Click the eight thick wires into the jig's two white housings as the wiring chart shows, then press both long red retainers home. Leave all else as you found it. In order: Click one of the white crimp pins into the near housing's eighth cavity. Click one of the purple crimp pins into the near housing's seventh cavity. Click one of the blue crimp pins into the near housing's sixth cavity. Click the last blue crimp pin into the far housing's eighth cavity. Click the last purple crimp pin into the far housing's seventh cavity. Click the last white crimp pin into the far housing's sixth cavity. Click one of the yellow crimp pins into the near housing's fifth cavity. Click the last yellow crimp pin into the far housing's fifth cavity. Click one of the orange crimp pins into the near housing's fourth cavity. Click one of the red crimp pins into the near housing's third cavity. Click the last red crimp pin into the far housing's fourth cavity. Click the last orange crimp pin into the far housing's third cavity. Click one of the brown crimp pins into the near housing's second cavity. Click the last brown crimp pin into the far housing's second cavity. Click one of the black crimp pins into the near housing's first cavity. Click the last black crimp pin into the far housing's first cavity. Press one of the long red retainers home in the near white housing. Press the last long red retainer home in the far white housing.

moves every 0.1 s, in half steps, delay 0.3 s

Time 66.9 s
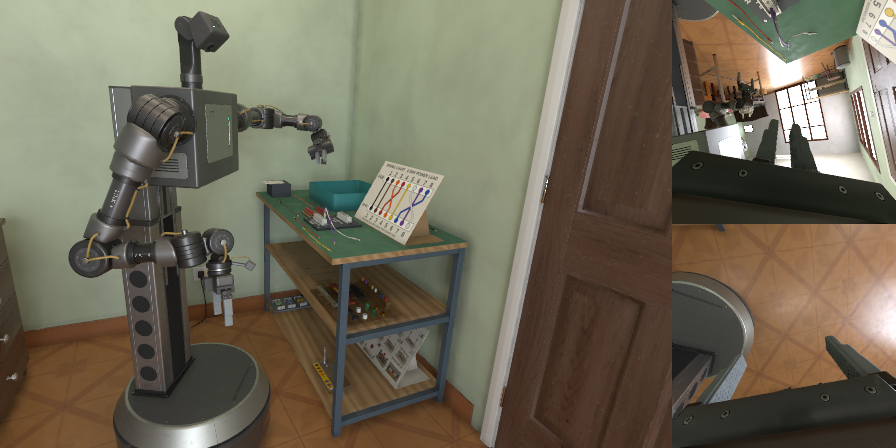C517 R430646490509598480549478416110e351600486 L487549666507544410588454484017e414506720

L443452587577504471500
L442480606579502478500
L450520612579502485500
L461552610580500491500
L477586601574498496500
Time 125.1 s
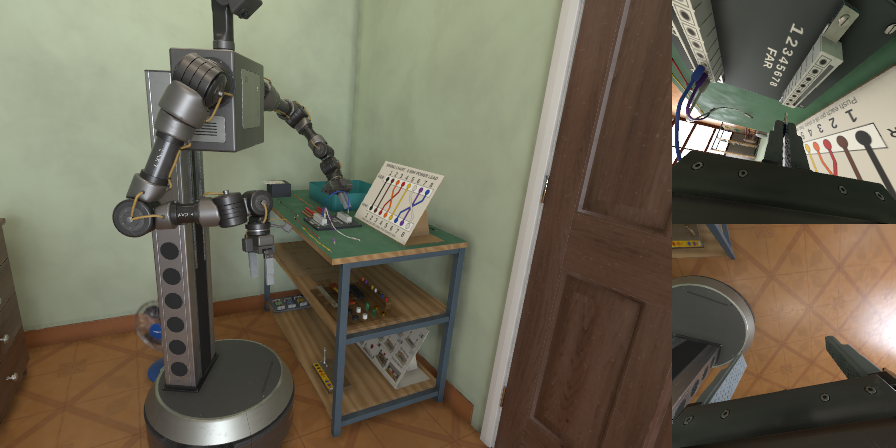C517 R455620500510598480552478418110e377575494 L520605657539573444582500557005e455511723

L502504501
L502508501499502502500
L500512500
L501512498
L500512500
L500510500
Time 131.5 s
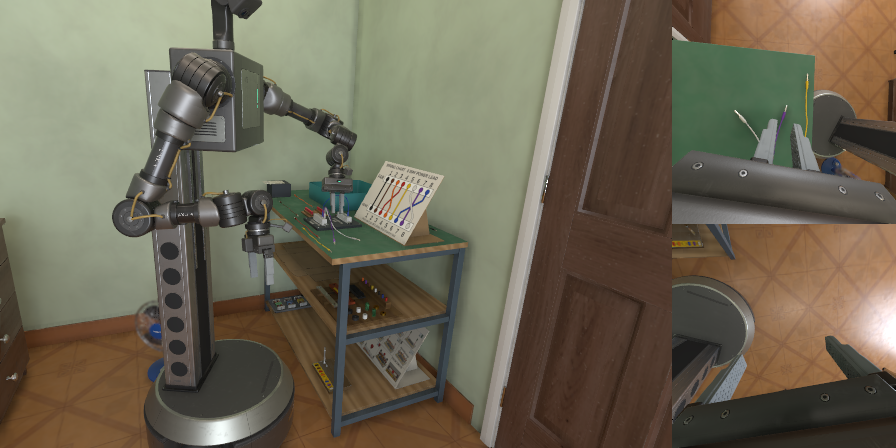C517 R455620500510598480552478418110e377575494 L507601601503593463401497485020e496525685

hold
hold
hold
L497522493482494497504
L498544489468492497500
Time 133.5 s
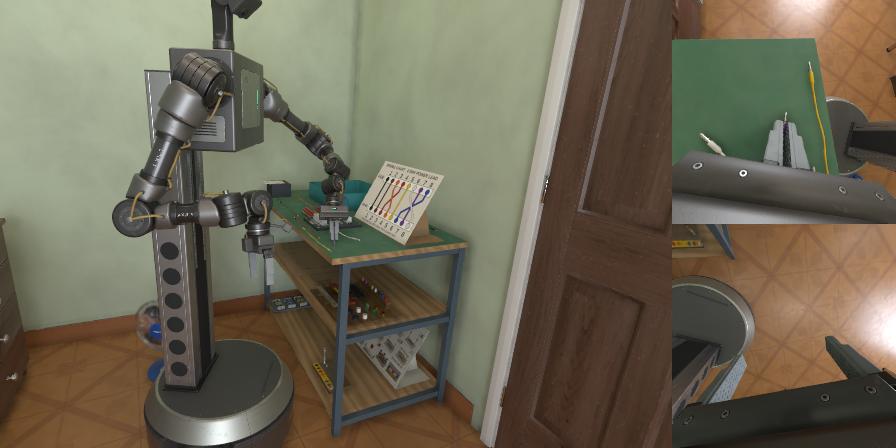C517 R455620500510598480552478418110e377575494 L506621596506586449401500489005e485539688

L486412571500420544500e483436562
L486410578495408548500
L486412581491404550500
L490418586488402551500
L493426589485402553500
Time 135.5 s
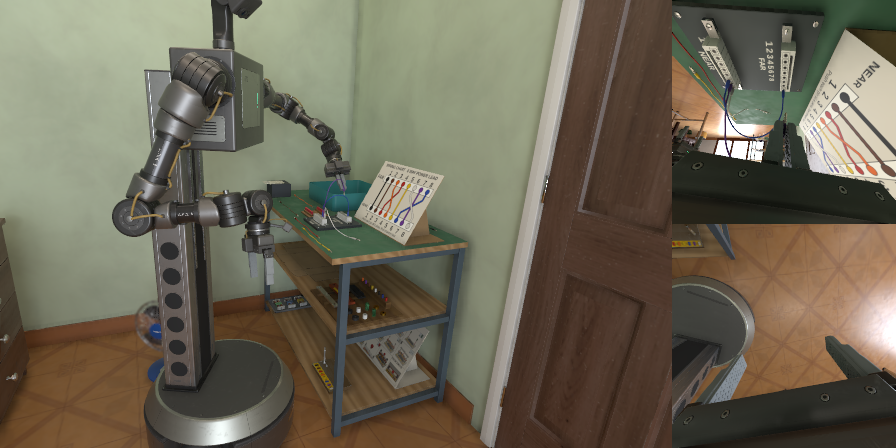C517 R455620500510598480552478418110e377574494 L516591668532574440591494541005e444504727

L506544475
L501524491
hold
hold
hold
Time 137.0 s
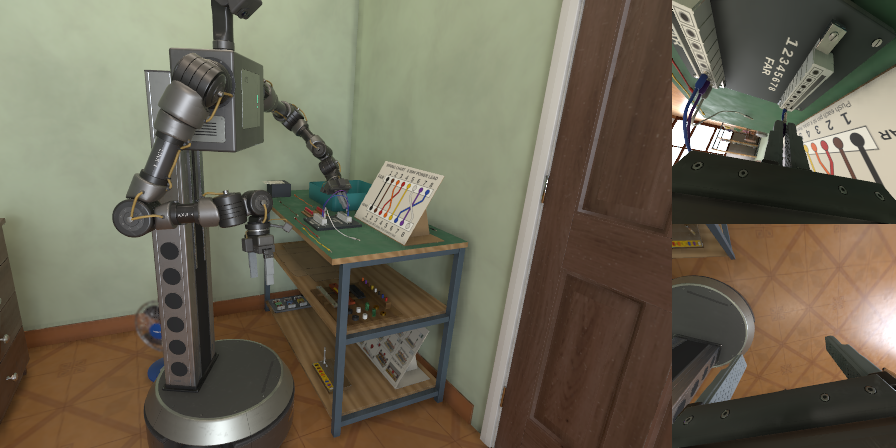C517 R455620500510598480552478418110e377575494 L519605660539573444582499557005e450514724

L500512500
L500510500
L500510500
L500508500
hold
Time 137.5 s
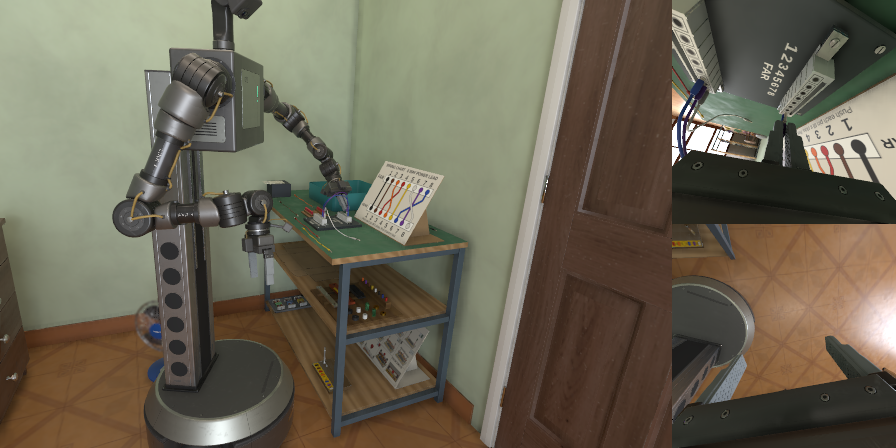C517 R455620500510598480552478418110e377575494 L519608660538573444582500557005e451516723

hold
L498502499
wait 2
L498504499
L498508499
L497512500
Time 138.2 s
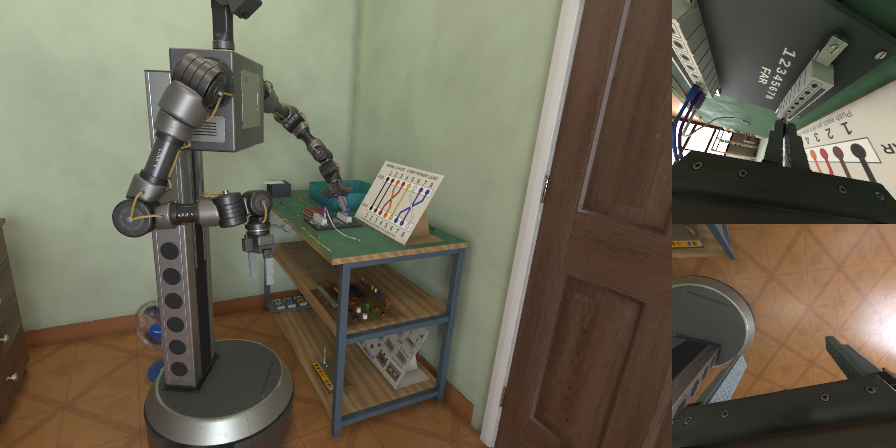C517 R455620500510598480552478418110e377575494 L519609660539573444582500557005e451516723

L497514500
L497514500
L496516502
L496518502
L495520504
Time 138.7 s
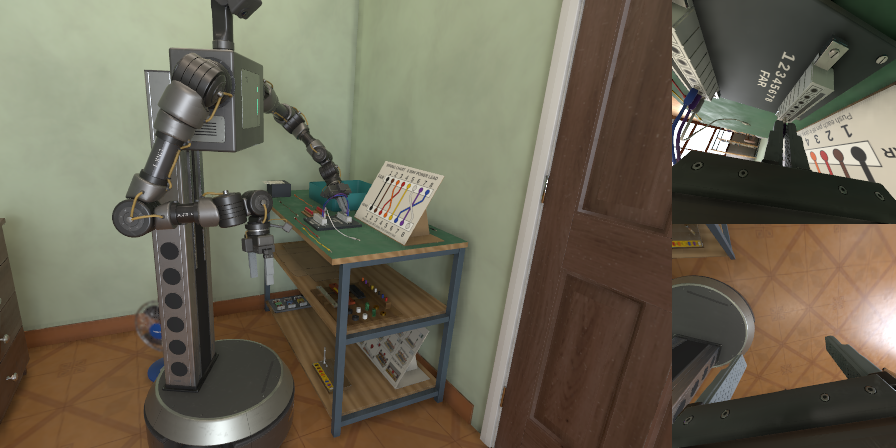C517 R455620500510598480552478418110e377575494 L519610660539572443582500557005e451517722

L495518504
hold
hold
L497506500
L498502499500500503510
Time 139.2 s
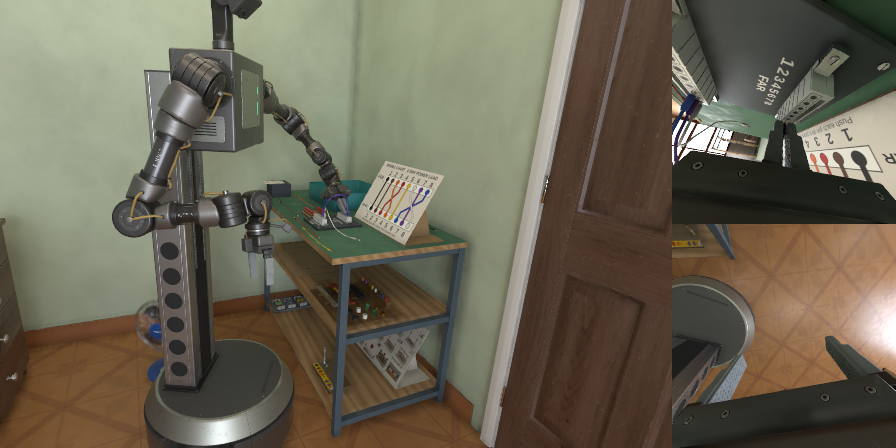C517 R455621500510598480552478418110e377575494 L519612660540572443582500557005e451518722

L498500499499500502509
hold
hold
L500496503
L491478516
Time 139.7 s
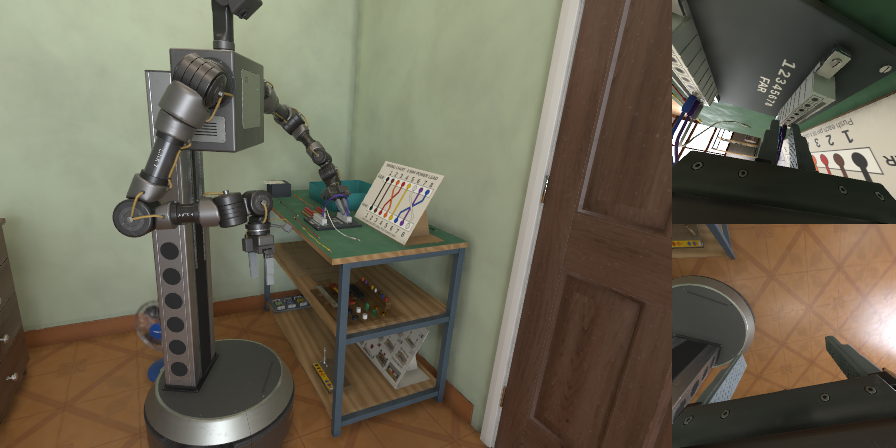C517 R455620500510598480552478418110e377575494 L519612660539572443582501557014e451518722

L482452529
L479414529502502497500
L483386517507508493500
L495372494519524484500
L505370472531540473500
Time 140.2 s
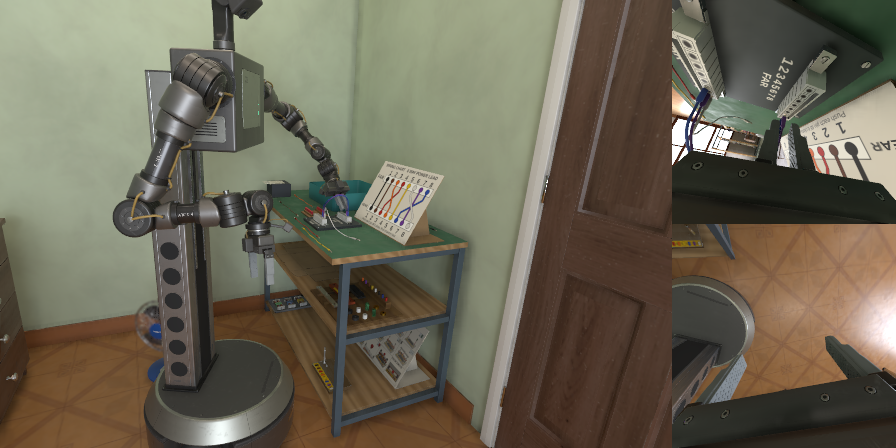C517 R455620500510598480552478418110e377575494 L516603664539572443582500557014e446511726

L512370455542552466500
L514374449546560464503
L516376440548566463500
L517386428551568463500e585494477
L517414404553572464500
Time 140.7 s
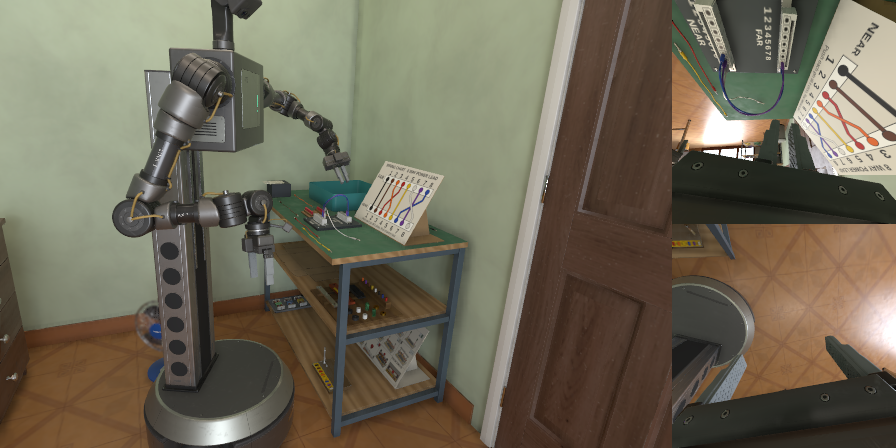C517 R455620500510598480552478418110e377575494 L517570658539578451592468522017e443498728

L518452385553574467500
L517504377554576469500e676510404
L515546386554580469503e661492391
L511588412553578474500e627506401
L506610440548574478500e588526411
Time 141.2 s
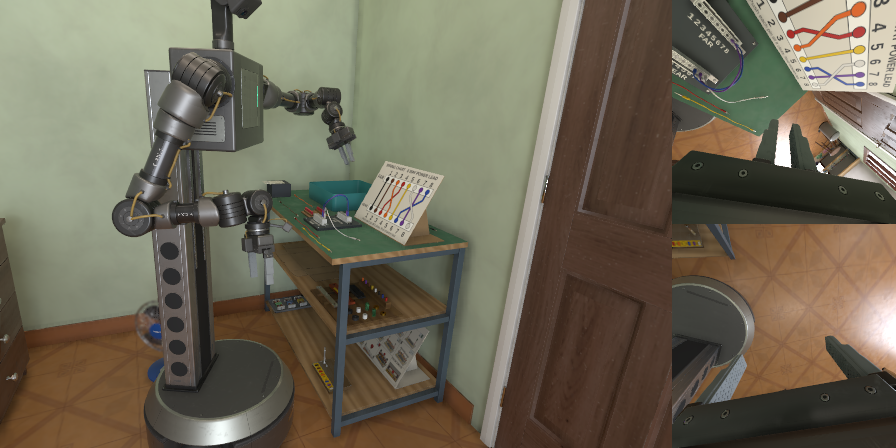C517 R455620500510598480552478418110e377574494 L520554634537586464569449449017e474499715

L501624454546572481500e565554419
L500628458546572484500e554570421
L501630457544572487500e541580419
L501626457541570490500e530578423
L501614464533558492500e516570436
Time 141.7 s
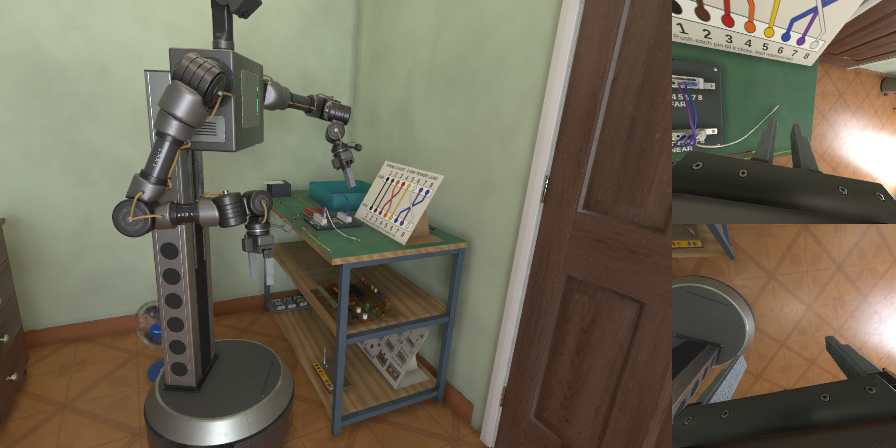C517 R455620500510598480552478418110e377575494 L522580618535591478510473404020e497507693

L500600473523544495500
L500578486514524498500
L503554495
L504528498
L501510498
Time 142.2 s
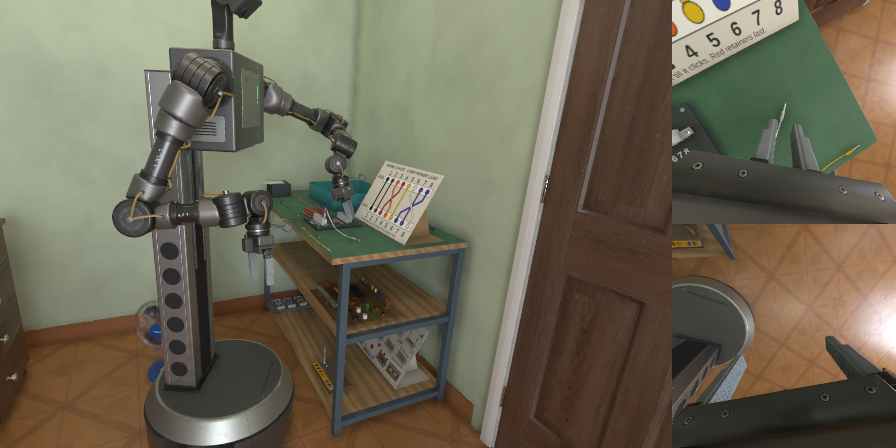C517 R455621500510598480552478418110e377575494 L522607610533594488465500406020e501523678

hold
hold
hold
hold
hold
hold
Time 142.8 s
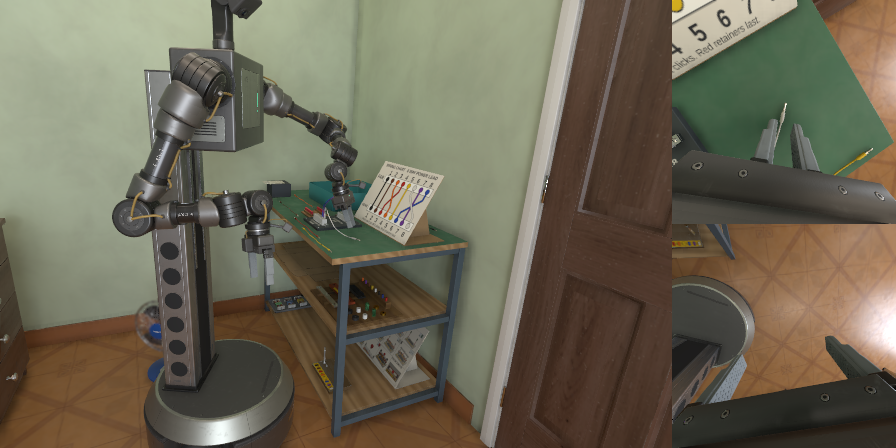C517 R455620500510598480552478418110e377575494 L523611609533594488465500406020e500525678

L499500502
hold
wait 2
L502514497493502485494
L503528492488506469500e435558554
L502538497485506462500e408574567
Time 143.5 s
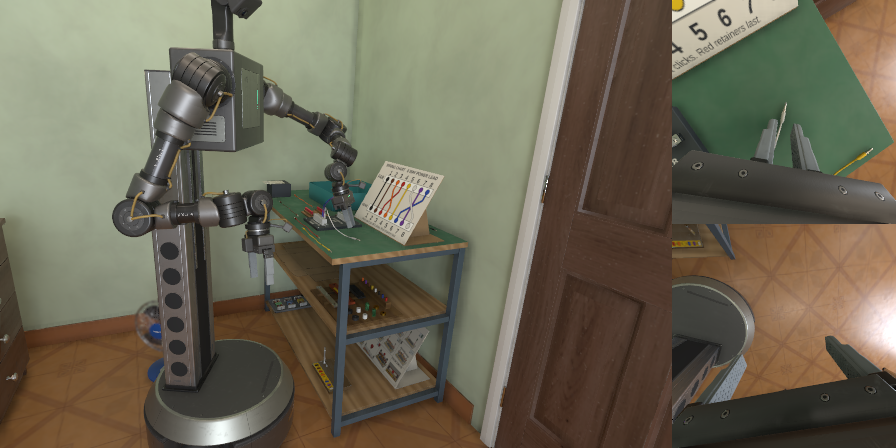C517 R455620500510598480552478418110e377575494 L523611610533594488465500406020e500526678

L506538502487504464500e406572556
L511534505490502469500e423558536
L512524504494500481500e455538515
L513516499497500490500
L512512496
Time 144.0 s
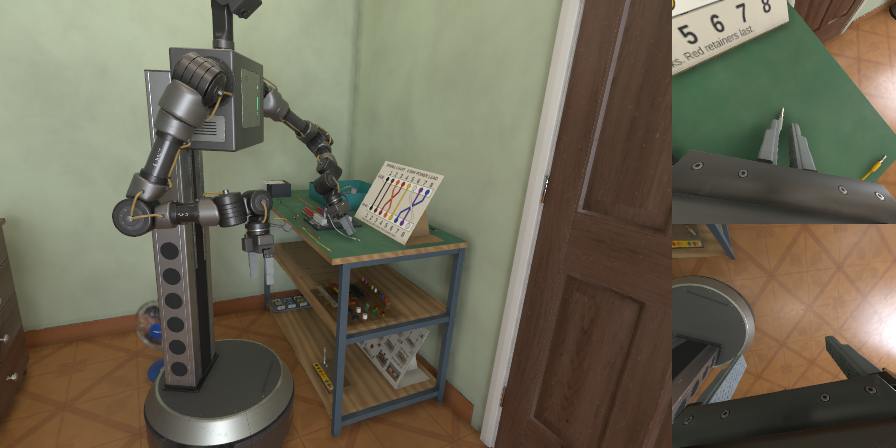C517 R455620500510598480552478418110e377574494 L524619609555581477461500408014e482540689

L505512496498500499486
L503506500
hold
hold
hold
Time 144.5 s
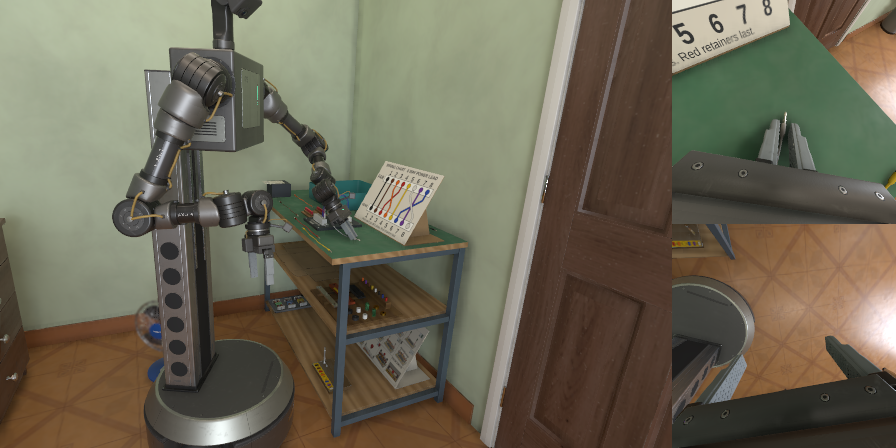C517 R455620500510598480552478418110e377575494 L526622608558578476462500408007e480543689

hold
L495478507492492504500
L490448517480482510500
L491414530455472525500
L490398542434466541500e471414590
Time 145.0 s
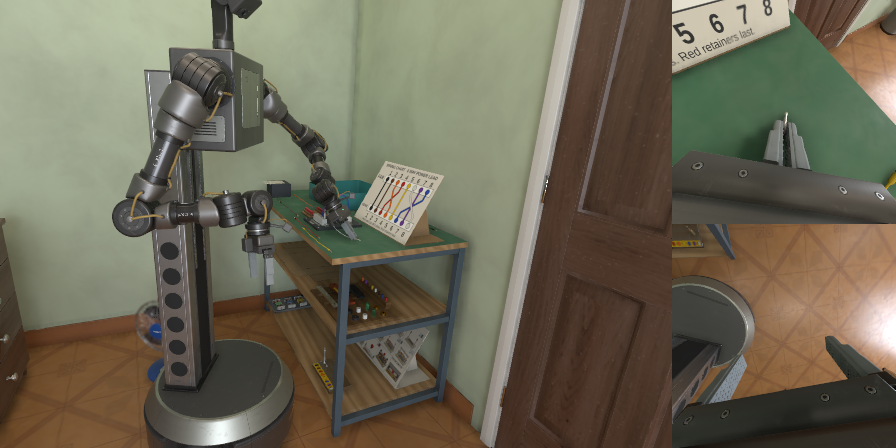C517 R455621500510598480552478418110e377575494 L526621609557578476463498407005e480543690

L488388551424458552500e463400594
L485388556426452555500e450404587
L481394568433446553500e432412582
L480404584440442546500e414418576
L479422603447436541500e395424572
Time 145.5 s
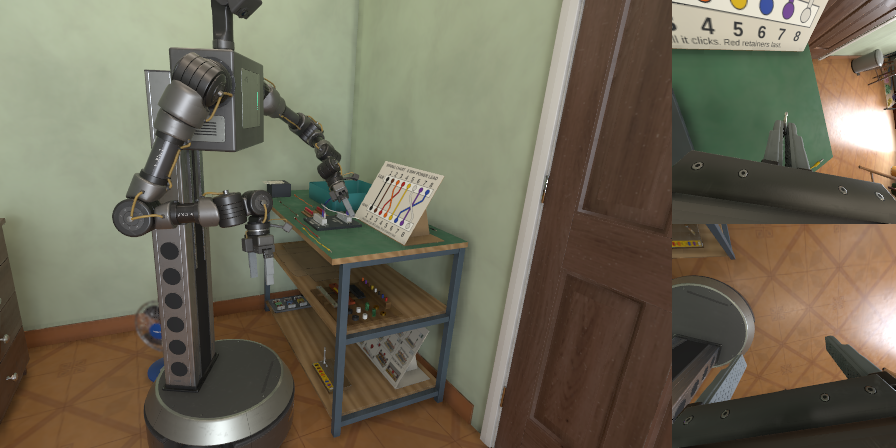C517 R455620500510598480552478418110e377575494 L523597619543576452503445416005e471524710

L480438618450432536500e387424562
L486464627453430535500
L492488629452430537500
L502518622451430544500
L507542608450430553500
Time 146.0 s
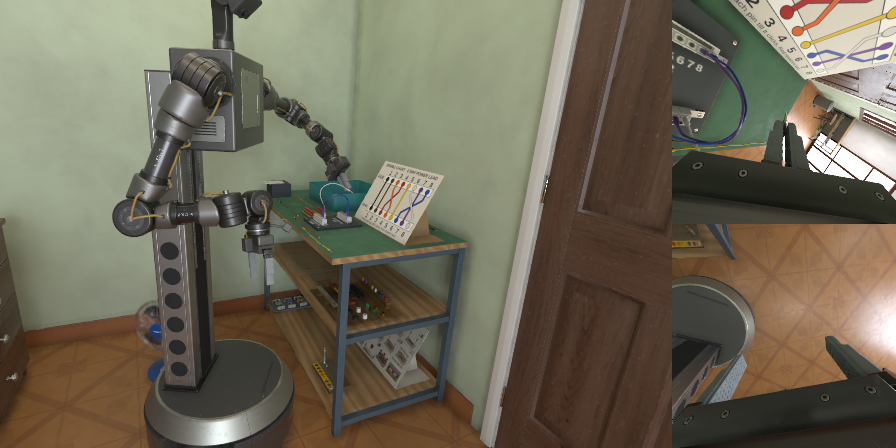C517 R455620500510598480552478418110e377575494 L518579645548567443561428467005e447505726

L505568572448430563500
L498586533449434572500
L494590491460446570500
L493580468473460562500
L495560469487478540500
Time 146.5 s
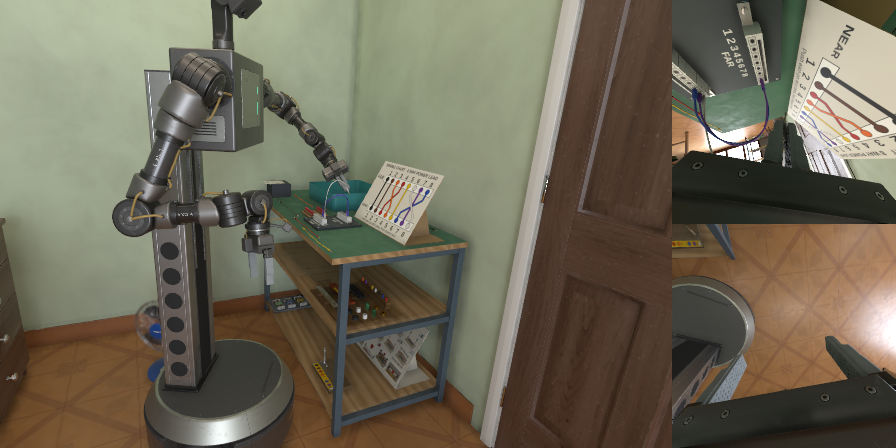C517 R455620500510598480552478418110e377575494 L519591667549567444587468538005e441503728

L499540484
L501522496
hold
hold
hold
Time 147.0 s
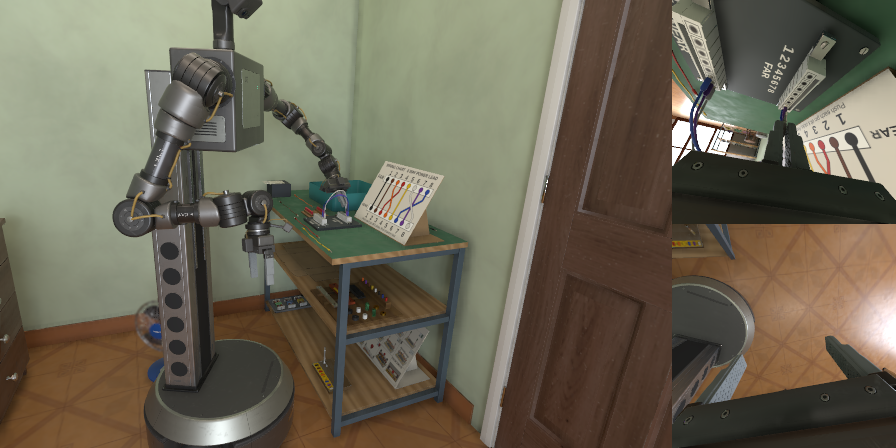C517 R455621500510598480552478418110e377575494 L518605662539573444582500557005e449512724

hold
hold
L500504500
L499508502
L499510502
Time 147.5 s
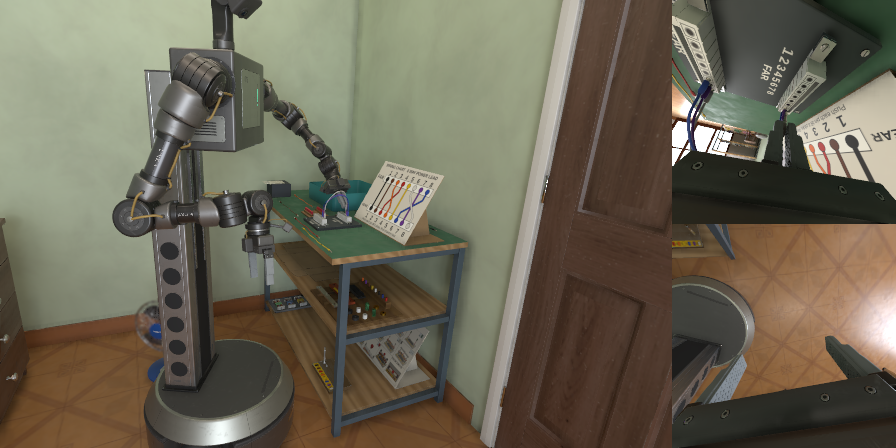C517 R455621500510598480552478418110e377575494 L518605662539573444583500557005e449513724

L499510502
L500510500
L500510500
L501510498
L501508498
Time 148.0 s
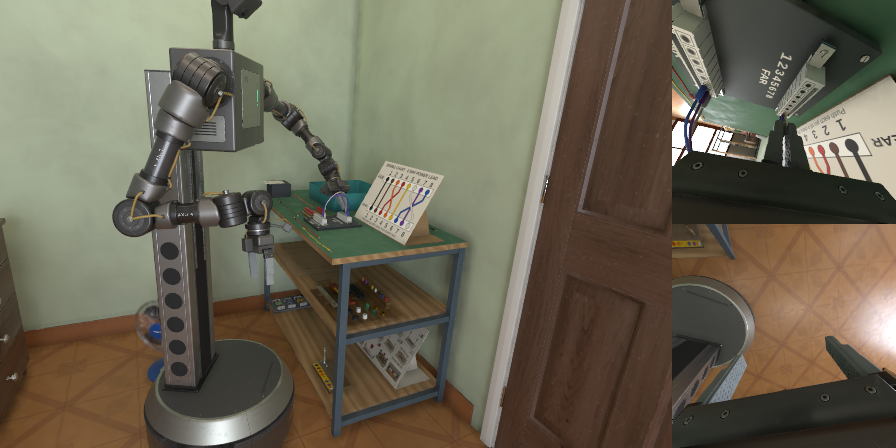C517 R455620500510598480552478418110e377575494 L518607662539573444583500556005e449514724

hold
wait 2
L500504500
L499508502
L499512502
L499514502
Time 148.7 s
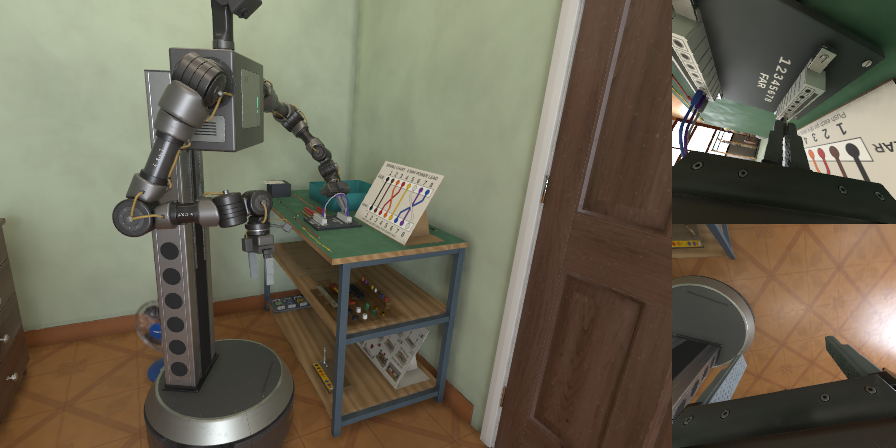C517 R455620500510598480552478418110e377575494 L518609662539573444583500556005e450515723

L498516503e507502497
L496516502
L497518505
L497520505
L498516503
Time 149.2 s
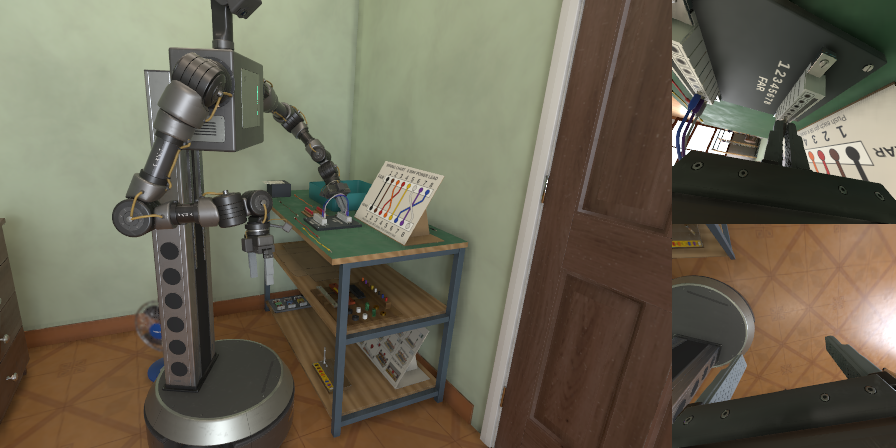C517 R455621500510598480552478418110e377575494 L518610662540572443583499556005e450516723

hold
hold
L499506502502500501500
L500500500500500500510
L500500500500500500509
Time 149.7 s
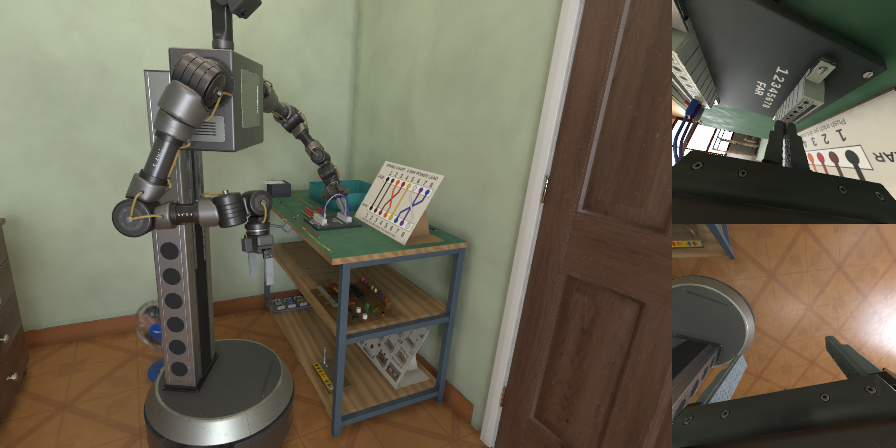C517 R455621500510598480552478418110e377575494 L518611663540572443582499557005e451516723

hold
hold
L499494502
L490474515
L480448528500502500500
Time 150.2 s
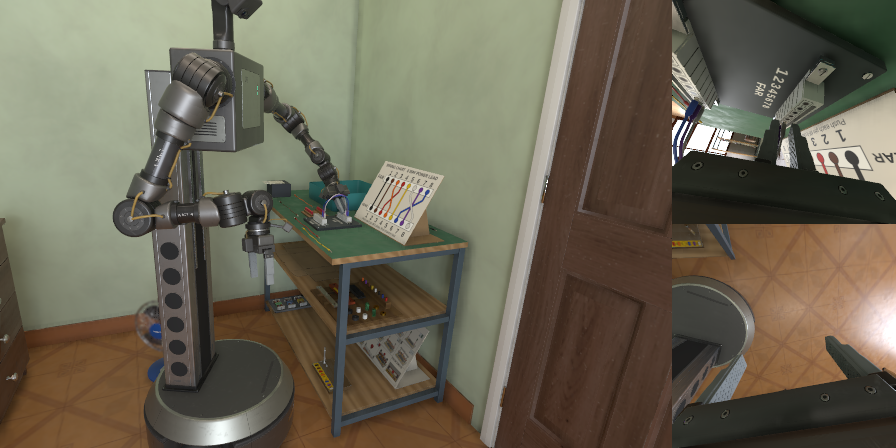C517 R455620500510598480552478418110e377575494 L518612663540572443582499557014e450516723

L477412528502506497500
L480384510507514490500
L487374476519536474500
L493380441527558458503
L497398412535574447500
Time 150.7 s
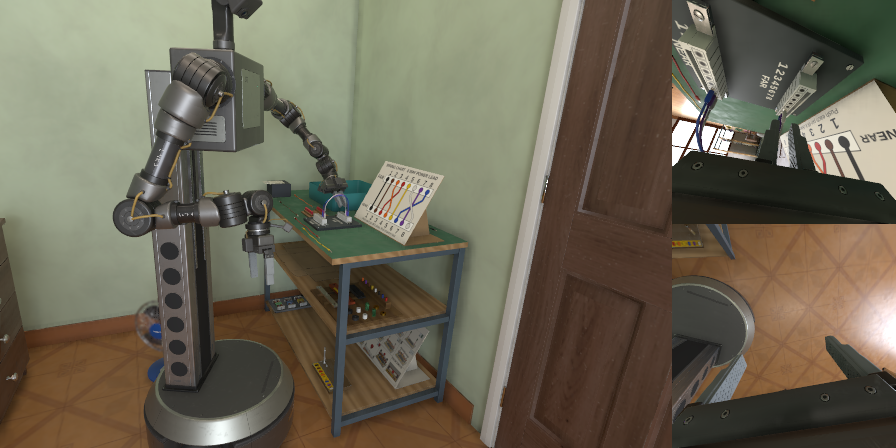C517 R455620500510598480552478418110e377575494 L514599667540572443584497555014e443504728

L494416395538582439500
L488446379540584437500
L482470370538582439500
L478488362536580439500e586544468
L477492361536578439500e599550458
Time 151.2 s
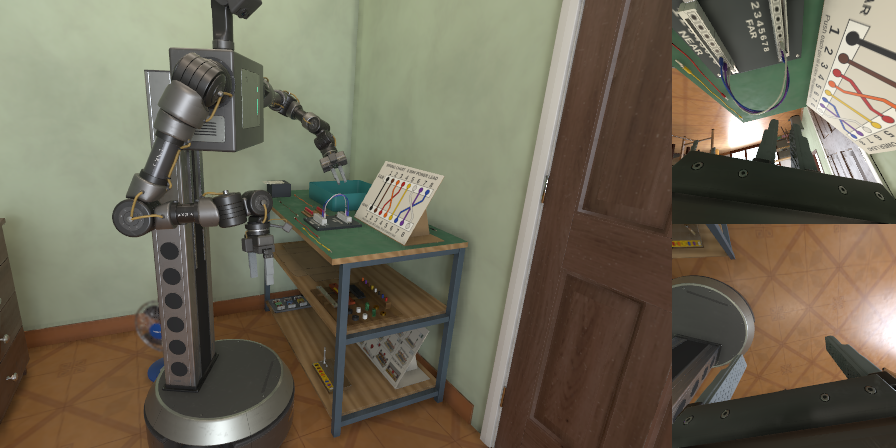C517 R455620500510598480552478418110e377575494 L512573649537572441588452497017e444500728

L475494359534578438500
L474500361534578438503
L476522372534582436500
L477548388535582434500
L480578414532578437500
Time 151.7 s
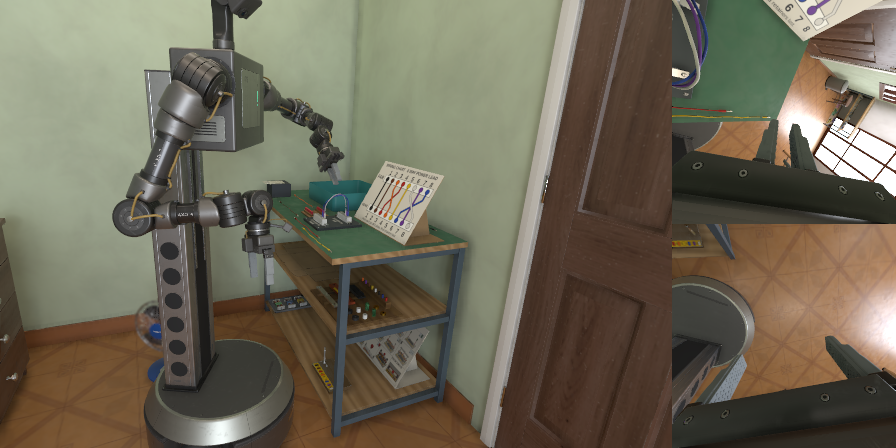C517 R455620500510598480552478418110e377575494 L506570614534571439527430434017e469514715

L482600433531574439500
L484614450528572439500e469598458
L485616455527570441500e465586460
L487610459525562447500
L489602463520552455503
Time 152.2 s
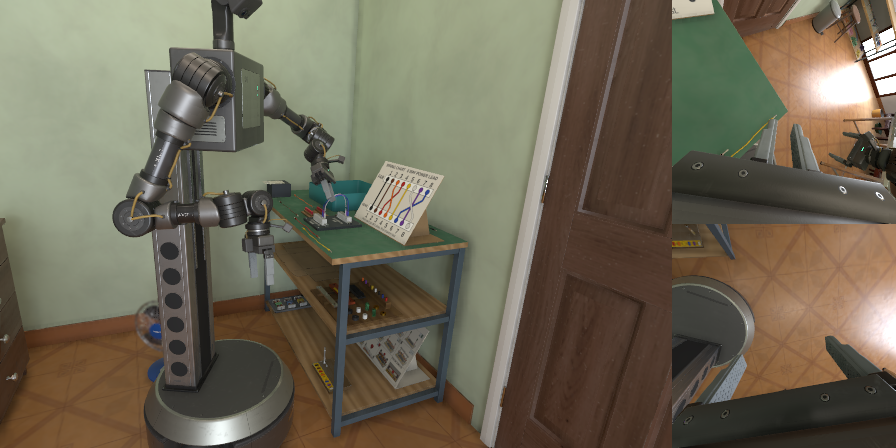C517 R455621500510598480552478418110e377575494 L501587590531571437443461428020e475538698

L495586472512534469500
L502566484506516485500
L505538493
L503516500
L500504500500500500500
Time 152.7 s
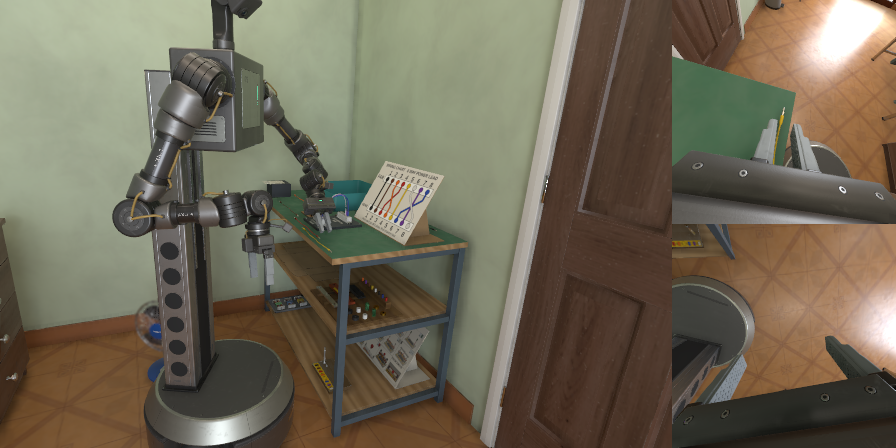C517 R455621500510598480552478418110e377575494 L498612581529571435409499458023e469553689

hold
hold
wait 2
L509514484500500500491
L516528470
L515530469500502500500
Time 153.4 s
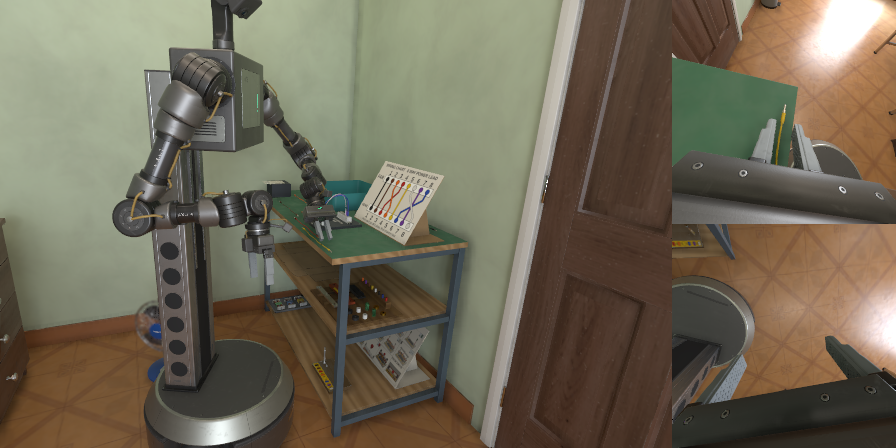C517 R455620500510598480552478418110e377575494 L499615580529571436409500459023e469554688

L509524480
L506518487
L504514491
hold
hold
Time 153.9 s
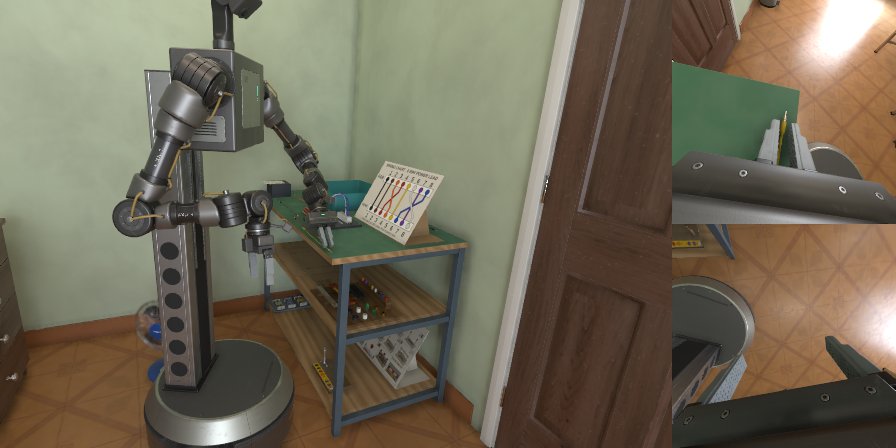C517 R455621500510598480552478418110e377575494 L502621574529571435408500460014e470558681

L501502498500500500486
hold
hold
hold
hold
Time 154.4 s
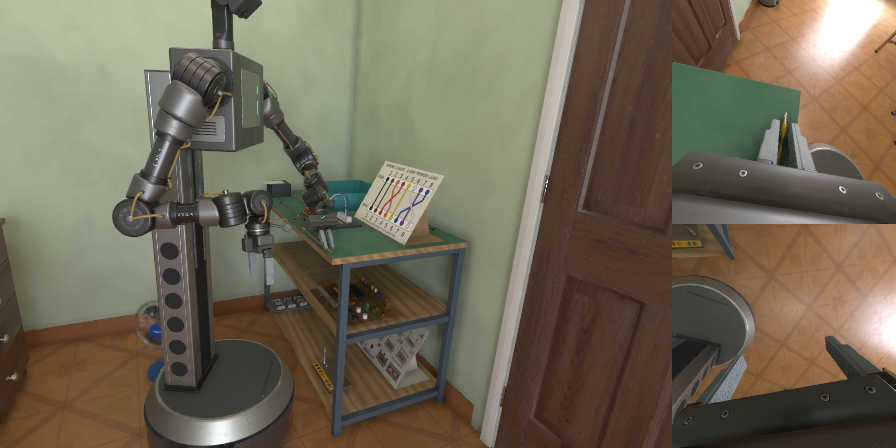C517 R455620500510598480552478418110e377575494 L502622574528571435408500460007e470558681

hold
L500488500500498500500
L502472501
L506452499493502500500
L511440498487506498500
L514426498482508497500
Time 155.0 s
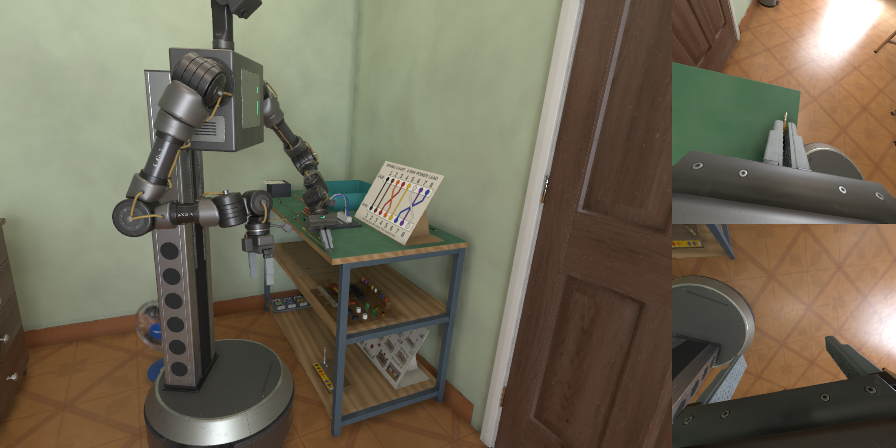C517 R455621500510598480552478418110e377575494 L502621574529571435409500459005e471557681

L512414496481508496500
L513404499482506497500
L512398501484504498500
L511398505487502498500
L510398507488500499500e525450527
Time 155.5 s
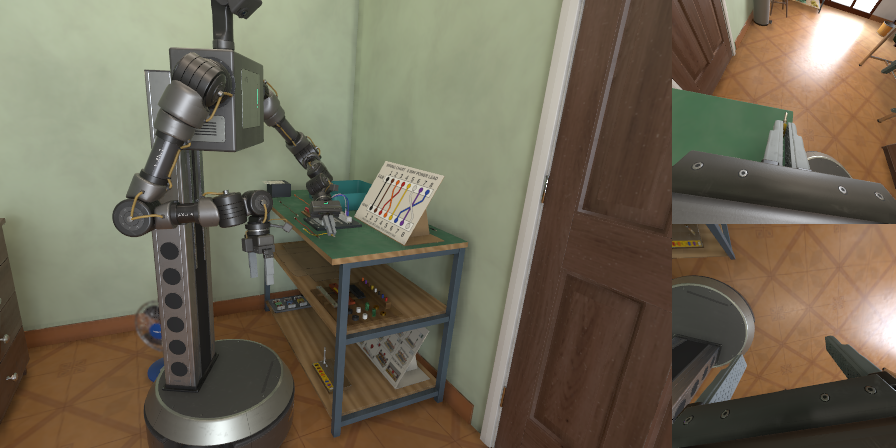C517 R455621500510598480552478418110e377575494 L504603573527561426407497464005e474550688

L510408507493496503500
L511414505500488507500
L513426502508480513500
L516436502516470519500
L516450502520464524500
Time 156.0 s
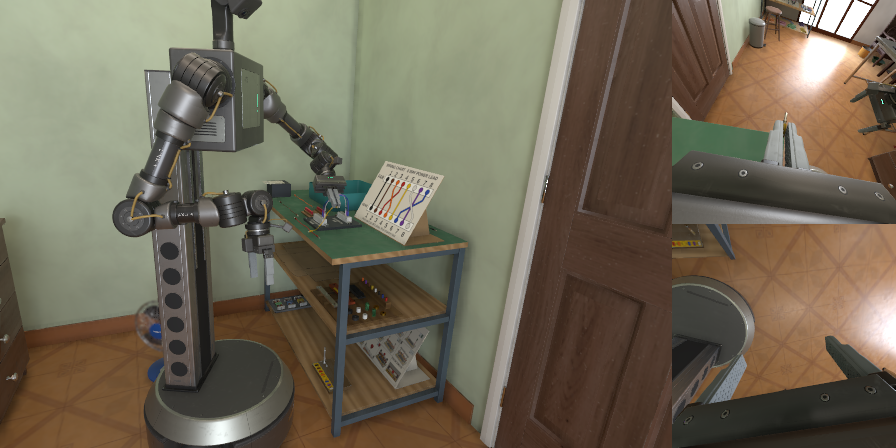C517 R455620500510598480552478418110e377575494 L507578575528555421407494463005e481538693

L516460502520460527500
L518466503520458531500
L519470504522454535500
L520474507523450541500e575348381
L520476509521440547500e552336392
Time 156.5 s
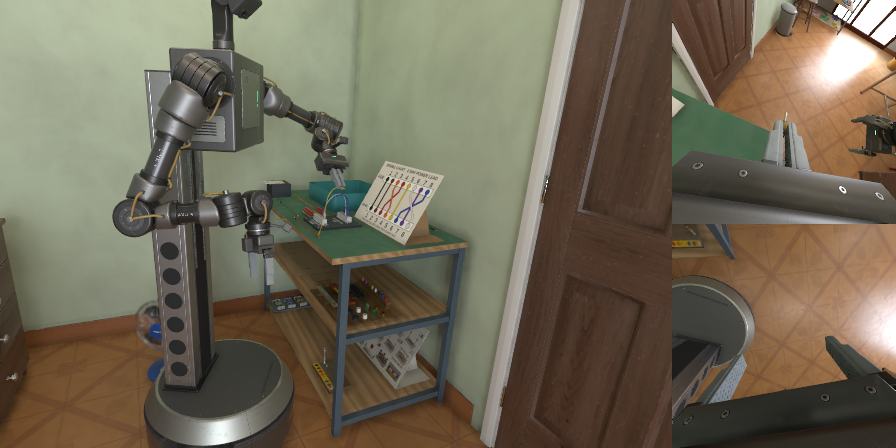C517 R455621500510598480552478418110e377575494 L511564575536569438423484438005e504515678

L521478515519428556500e527338411
L519480518515416562500e509380435
L515482523510408566500e500432466
L507486527503406561500e494454491
L502492531499402553500e494474513
